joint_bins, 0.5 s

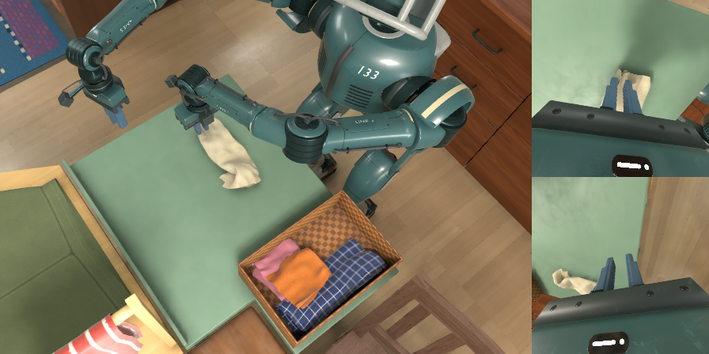R joints 99 40 -100 59 -68 86 4, 587 -281 100, 0 26 -97, 25 -93 -25, 20. L joints 98 -21 -107 59 107 -77 -13, 414 -182 28, -1 0 -100, -100 0 1, 12. Torso joints 246. Base. Camera 734 437 1212, -28 -31 -91, -79 61 4

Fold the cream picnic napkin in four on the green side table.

128 128 128 128 128 128 128 47 130 128 130 127 129 126 127 41 128 128 128 128
